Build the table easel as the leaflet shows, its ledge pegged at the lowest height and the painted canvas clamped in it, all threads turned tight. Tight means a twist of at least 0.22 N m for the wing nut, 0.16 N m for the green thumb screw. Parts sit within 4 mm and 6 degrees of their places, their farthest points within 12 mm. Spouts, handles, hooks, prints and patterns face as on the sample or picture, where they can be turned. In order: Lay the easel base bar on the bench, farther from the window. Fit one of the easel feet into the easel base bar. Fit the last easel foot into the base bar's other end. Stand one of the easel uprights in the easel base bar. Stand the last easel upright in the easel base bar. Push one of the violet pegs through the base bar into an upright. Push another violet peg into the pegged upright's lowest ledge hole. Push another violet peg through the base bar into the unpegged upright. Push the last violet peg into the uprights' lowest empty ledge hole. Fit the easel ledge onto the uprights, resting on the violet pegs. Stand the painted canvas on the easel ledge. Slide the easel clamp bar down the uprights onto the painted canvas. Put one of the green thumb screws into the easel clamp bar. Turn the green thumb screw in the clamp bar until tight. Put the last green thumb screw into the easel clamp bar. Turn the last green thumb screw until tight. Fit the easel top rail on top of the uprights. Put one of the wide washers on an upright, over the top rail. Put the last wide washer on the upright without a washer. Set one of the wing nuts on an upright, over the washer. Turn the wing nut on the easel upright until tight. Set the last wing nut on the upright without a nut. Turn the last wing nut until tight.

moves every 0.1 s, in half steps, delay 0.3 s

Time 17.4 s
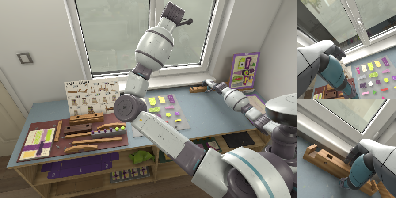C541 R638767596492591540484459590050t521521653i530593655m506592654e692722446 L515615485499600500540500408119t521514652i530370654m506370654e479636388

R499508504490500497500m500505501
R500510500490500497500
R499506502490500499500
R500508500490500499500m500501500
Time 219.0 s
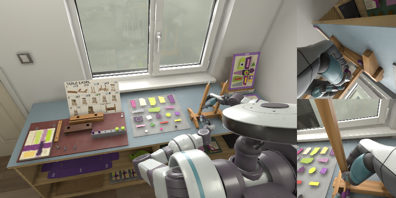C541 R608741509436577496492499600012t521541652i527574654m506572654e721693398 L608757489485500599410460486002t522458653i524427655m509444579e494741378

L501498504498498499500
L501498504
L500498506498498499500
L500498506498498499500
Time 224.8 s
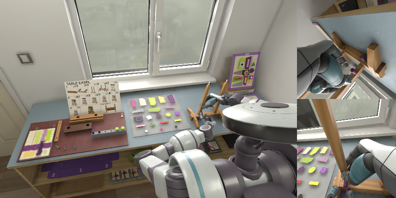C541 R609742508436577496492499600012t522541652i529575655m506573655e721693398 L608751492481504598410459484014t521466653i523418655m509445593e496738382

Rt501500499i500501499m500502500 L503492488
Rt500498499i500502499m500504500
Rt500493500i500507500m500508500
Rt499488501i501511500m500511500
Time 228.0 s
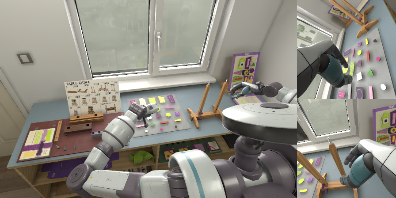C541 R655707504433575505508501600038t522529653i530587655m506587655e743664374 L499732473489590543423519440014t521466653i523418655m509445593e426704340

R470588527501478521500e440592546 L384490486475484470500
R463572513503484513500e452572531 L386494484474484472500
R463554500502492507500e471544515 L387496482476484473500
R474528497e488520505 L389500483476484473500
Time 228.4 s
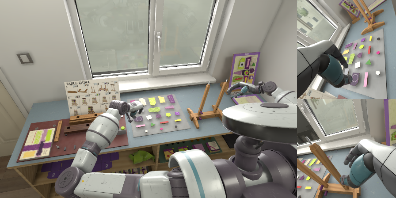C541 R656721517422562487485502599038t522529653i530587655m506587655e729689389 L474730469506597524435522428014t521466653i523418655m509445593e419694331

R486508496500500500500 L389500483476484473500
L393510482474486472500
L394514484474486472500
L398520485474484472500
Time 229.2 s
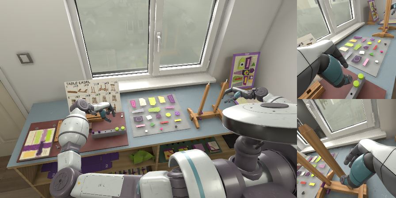C541 R650731517420558483480500598038t522529653i530587655m506587655e725695391 L432731462541591498459516410014t521466653i523418655m509445593e418692331

L433568488479486478500
L455572492483490485500
L478564496
L494542500496500501500
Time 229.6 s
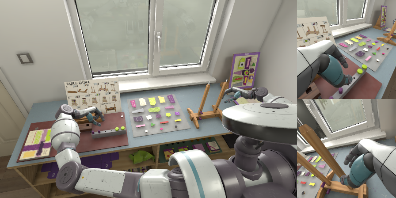C541 R650730517420558483480500598038t522529653i530587655m506587655e725695391 L414739457559580488472507404014t521466653i523418655m509445593e421693340

R502500501 L500520500
hold
hold
hold
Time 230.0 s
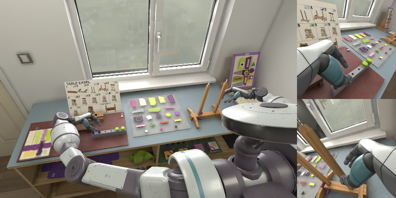C541 R650730517420558483480500598038t522529653i530587655m506587655e725695391 L408751456566574485476501403014t521466653i523418655m509445593e426697349

L501512498
L501524496
L503530497
L500526500
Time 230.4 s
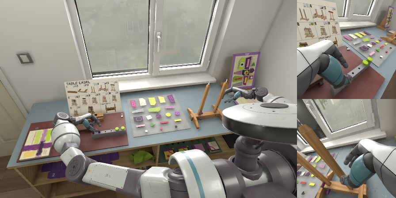C541 R650730518420558483480500598038t522529653i530587655m506587655e725695391 L408752456565574485476501403014t521466653i523418655m509445593e426697349

L500524500
L500520500
L502512501
L500504500
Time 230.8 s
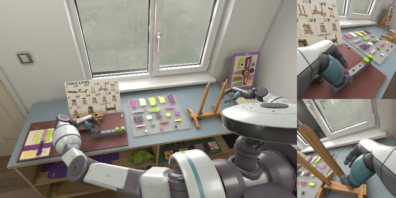C541 R650731518420558483480500598038t522529653i530587655m506587655e725695391 L408757456565574485476501403014t521466653i523418655m509445593e427699350

hold
Lt500496500i500505500
Lt500494500i500506500
Li500506500
Lt500495500i501507500
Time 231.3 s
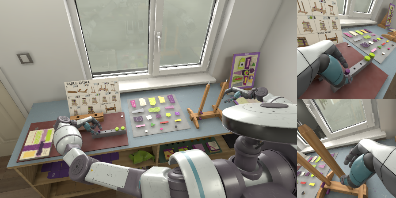C541 R650730518420558483480500598038t522529653i530587655m506587655e725695391 L409759456565574485476501403014t521466653i523418655m509445593e428700351

Lt500495500i501506500
Lt500495500i501507500
Lt501495498i501505498m500501499
Lt501491497i502510496m500501496
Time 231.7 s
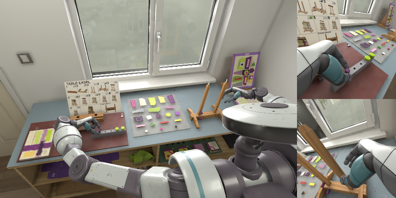C541 R650731518420558483480500598038t522529653i530587655m506587655e725695391 L409759456565574485476501403005t521460654i524425655m509445593e428700351

Lt501486495i502513494
Lm500500496
Lt501486496i502513496m500500496
Lm500500496
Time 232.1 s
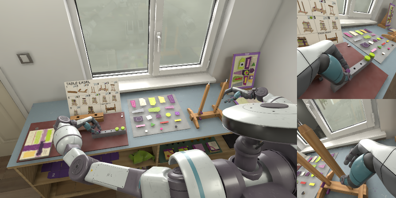C541 R650731518420558483480500598038t522529653i530587655m506587655e725695391 L409760456565574485476501403002t521459653i524428655m509446590e428700351

Lm500500496
hold
Lm500500496
L500492500
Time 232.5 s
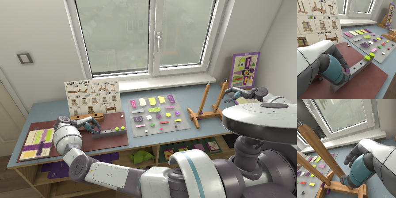C541 R650730518420558483480500598038t522529653i530587655m506587655e725695391 L409759456565574484476501403001t521458653i524427655m509446586e428700351

L500476500m500500496e489486487
L500460500e484480481
L500448500t502487496m500499498e485480479
L500448500e488484482
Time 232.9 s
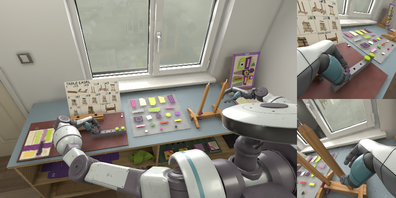C541 R650731518420558483480500598038t522529653i530587655m506587655e725695391 L409758456565574484476501403001t521458653i524428655m509446581e427699350

L500454500
L500472500
L500488500
hold
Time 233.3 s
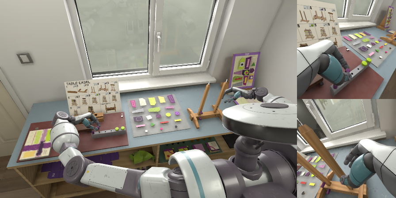C541 R650730517420558483480500598038t522529653i530587655m506587655e725695391 L409748456565574485476501403002t521458653i524428655m509445579e424696347

hold
hold
R488508497 L519494505504500501500
R477516494 L541488509505502503500
R467522491 L569482512509502505500
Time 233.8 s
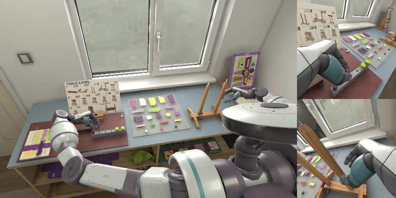C541 R650731518420558483480500598038t522529653i530587655m506587655e725695391 L409746456565574485476501403002t521458653i524428655m509445579e423695346

R467522493 L589476516513504506500
R469522494 L601474517515504506500e490502452
R474518495t500504500i500498500m500498500 L607474518515506506500e492500461
R486510498t500507500i500495500m500495500 L611476517515504506500
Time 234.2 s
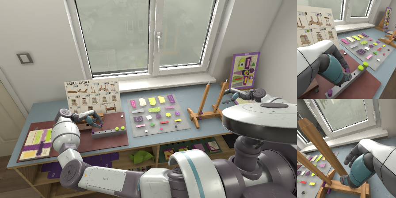C541 R646733517420558483480500598038t522529653i530587655m506587655e725697391 L416744458563576487475504403002t521458653i524428655m509445579e422696341

R494508498i500494500m500495500 L614482514515504506500
Rt499505500i500494500m500494500 L612480513517506507500
Rt499505500i500494500m500494500 L613484512517506507500e502506486
Ri500494500m500494500 L615490510515506506500e503508490
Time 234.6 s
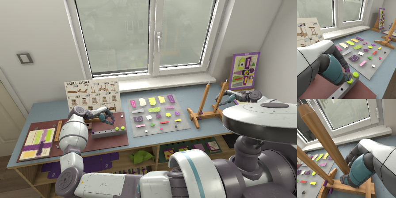C541 R641737516420558483479500598033t522532653i530585655m506585655e723699391 L438739461559581492471512405002t521458653i524428655m509445579e421696332

Rt500505500i500494500m500494500 L613490510515504506500e503510495
Rt500502500i500494500m500498500 L614496508515504506500e506516500
Rt501506498i500496498m500498498 L614494508517506507500e507516504
Rt502518494i500490496m500495497 L614496506516506509500
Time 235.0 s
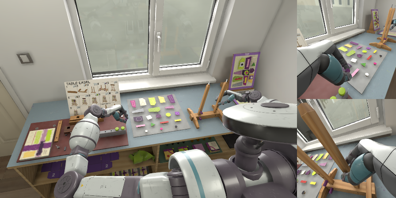C541 R641737516420558483480500598019t521538654i530578655m506578655e723699391 L461735464554584499466520408002t521458653i524428655m509445579e421698329

Rt503529489i500483493m500491496 L614500506516506509500
R500502500t503530489i500481493m500490496 L615502504516506509500
R500504500 L613504501516506509500
R500504500i499481493m500490496 L613506501517504507500
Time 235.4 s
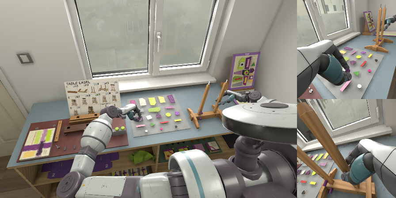C541 R640737516420558483479500598015t521540653i530576654m506576654e723699391 L487735466548587507461529412002t521458653i524428655m509445579e423702331

R500504500 L613508501517504507500e526528528
L613510501516506509500
L613510501516506510500
L614518499516506510500
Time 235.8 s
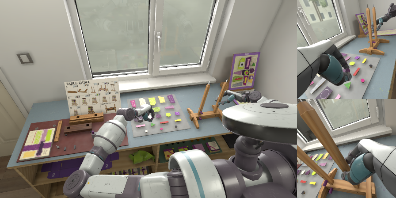C541 R641737516420558483480500598014t522541653i531575654m506576654e723699391 L508735467543589515456535417002t521458653i524428655m509445579e426707334

L613516501516506509500
L613518501516506509500
L613518501516506510500
L612522499518506511500
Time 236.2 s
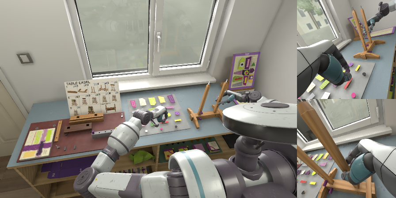C541 R641737516420558483480500598014t522541653i530575654m505576654e723699391 L534739467537590524450541424002t521458653i524428655m509445579e437718343

L612520499518506511500
L612524501518506511500t503487496
L611524503518506511500
L611530503518506511500
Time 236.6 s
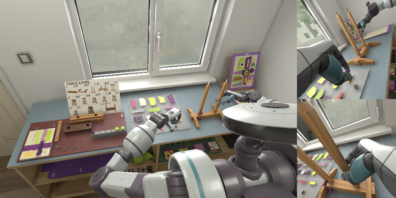C541 R641737516420558483480500598014t522541653i530575654m505576654e723699391 L555742468533589532444546431002t521458653i524428655m509445579e447728349

L611530503520506511500
L611530503520506511500
L611530505519506513500
L610532507519508513500
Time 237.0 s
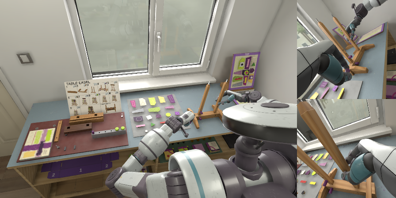C541 R641737516420558483480500598014t522541653i530575654m505576654e723699391 L577747469527587541437549439002t522458653i524428655m509445579e465740354

L609534510521508514500
L607538512523508514500
L606538514523508514500
L604538522523510516500e584514527
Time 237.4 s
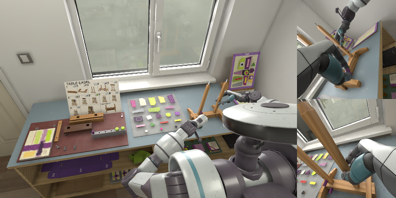C541 R641737516420558483480500598014t522541653i530575654m505576654e723699391 L600753470522583552430550449002t522458653i524428655m509445579e484748359

L602540527524510517500e583506530
L600542537526510519500
L594542544528512520500
L574536555524510519500
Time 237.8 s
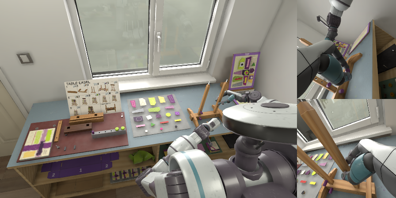C541 R641737516420558483480500598014t522541653i530575654m505576654e723699391 L622760474517575563422549462002t522458653i524428655m509445579e503753363

L549528563521508516500
L521516561512506509500
L501508550
L492502529
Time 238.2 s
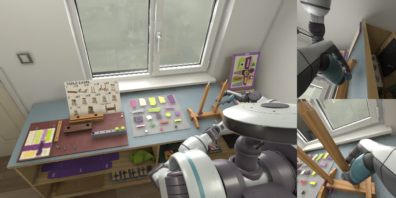C541 R641737516420558483480500598014t522541653i530575654m505576654e723699391 L642768485511563577412542478002t522458653i524428655m509445579e522751372

hold
hold
Rt501528489m501490496
L499500502
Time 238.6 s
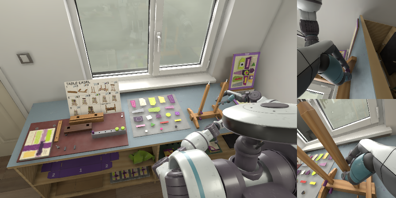C541 R641737516420558483480500598014t522541653i530575654m505576654e723699391 L644769493511561579411541481002t522458653i524428655m509445579e523748377

L497498503
L497496505
L497498505
L498500506
L498500508
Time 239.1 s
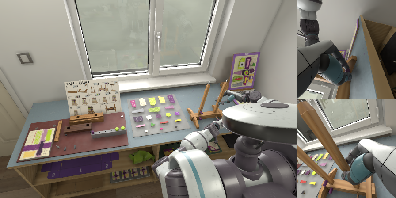C541 R641737516420558483480500598014t522541653i530575654m506576654e723699391 L643769493511561578411541481002t522458653i524428655m509445579e523747377

L500500508
L500500508
L500502506
L499500504
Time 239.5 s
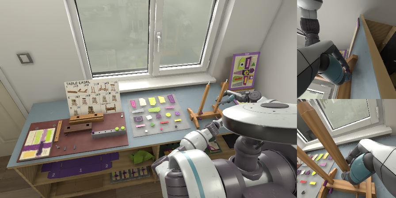C541 R641737516420558483480500598014t521541653i530575654m506576654e723699391 L643769495511561578411541481002t522458653i524428655m509445579e522747379

hold
hold
hold
L499502504
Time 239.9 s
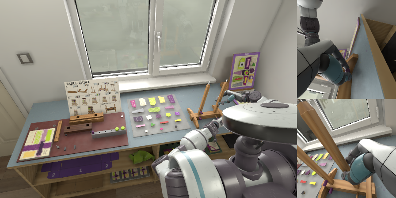C541 R641737516420558483480500598014t521541653i530575654m506576654e723699391 L643769496511561578411541481002t522458653i524428655m509445579e522746379

L500502508
L499502510499498502500
L499502512
L498500514
L496500515
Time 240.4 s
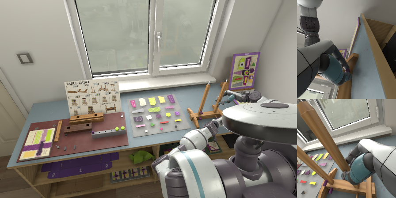C541 R640737516420558483480500598014t521541653i530575654m506576654e723699391 L642769497510561578411540480002t522458653i524428655m509445579e523746380

L497500512
hold
hold
hold
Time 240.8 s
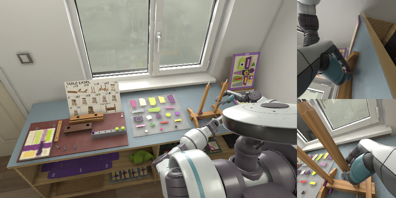C541 R641737516420558484480500598014t521541653i530575654m506576654e723699391 L642769499510561578411540480002t523458653i525428655m509445579e523745382

hold
L497502510t501484495i502517494
L496502515t502475491i504526490m500500501
R502508501 L495502519t503471489i505530487
R502510501 L495502519t503470488m500499500
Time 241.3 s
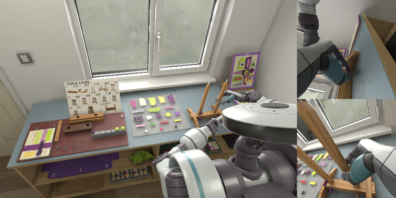C541 R640737516420558484480500598014t521541653i530575654m506576654e723699391 L642769500510561578411540480002t523458653i525428655m509445579e523745382

R502514499 L494502521
R504516499i499480492 L494502523
L493502525
R504518499 L496502524501498502500
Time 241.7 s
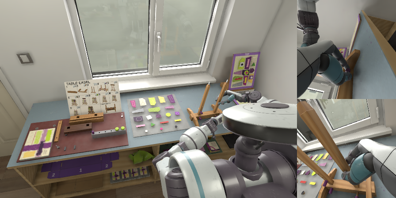C541 R641737516420558484480499598014t521542653i530575654m506577654e723700391 L641769502510561578411540480001t523457653i526428655m509444579e523743383

L496504522
R504520499 L497504520
L496502515500500500500
hold
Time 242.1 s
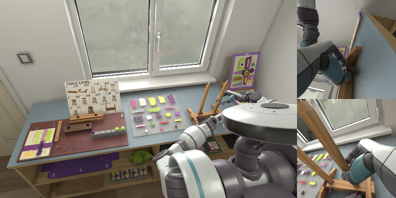C541 R641738516420558484480499598014t522542653i531576654m506577654e723700391 L641769506509561579410539480001t523457653i526428655m509444579e524741386

hold
hold
L498502508t502478492i502523490
L499502504t500492498i500508498
L499502504t500501500i501500500
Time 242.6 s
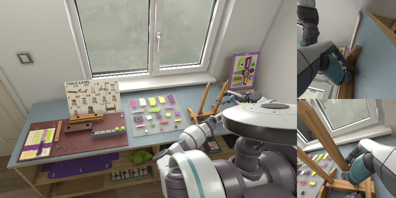C541 R641738516420558484480499598014t523542653i531576655m506577655e722700391 L640769506509561579410540480001t523457653i526428655m509444579e524741386

Li501500500
Rt498527490i498479492 Lt500501500i501500500
Lt500501500i500500499
Lt500503500i500499499
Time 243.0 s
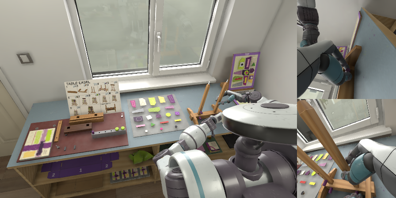C541 R641738516420558484480499598014t523542653i531576654m506577655e722700391 L640769506509561579410539480003t523458653i526426656m509444579e524741386

Lt500507500i499493499m500501504
Lt499509500i498492499m500500507
Lt498508500i497494500m500500507
Lt498503500i498498500m500500507
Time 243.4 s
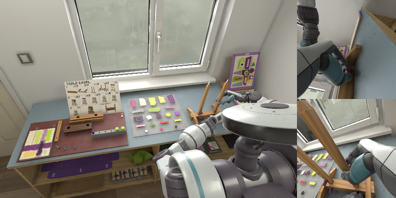C541 R641738516420558484480499598014t523542653i529576654m506577654e722700391 L640769507509561579410539480005t523460653i526424655m509444579e524741386

L502500499i499501500m500501506
L504496486
L507490475t500499500m499501504
Rt497527489m501488495 L509488467t500498500
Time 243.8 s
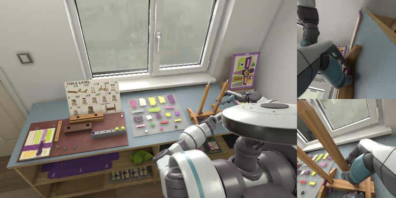C541 R641738516420558484480499598014t523542653i529576654m506577654e722700391 L640769507509561579410539480017t522468653i523417655m509444587e524741386

L508488469
L505494481t500498500
hold
hold
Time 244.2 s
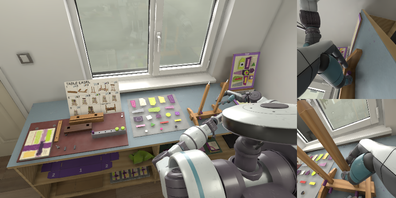C541 R641738516420558484479499598014t523542653i529576654m506577654e722700391 L641767502509561579410539480015t521467653i523418655m508446593e523743383

hold
R502518499
Rt496526490m500489496
L503504503
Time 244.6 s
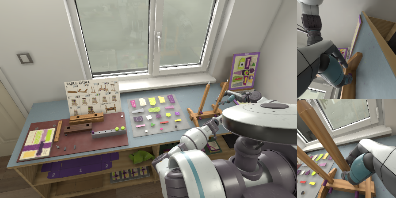C541 R641738516420558484480499598014t523542653i529576654m507577654e722700391 L642766499509561579410539480013t521465653i523418655m508446593e523744382

hold
L503504503
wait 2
L504488486
L506472471499500498500
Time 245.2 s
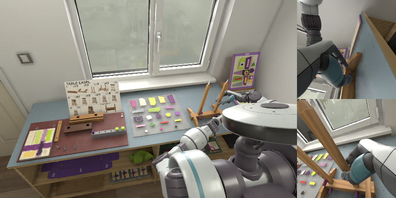C541 R641738516420558484480499598014t522542653i529576654m507577655e722700391 L642766499509561579410539480013t521465653i523418655m508446593e523744382

L497454449493496494500
L477442440487490494500e470516473
L448442440483486493500
L422448452481484495500
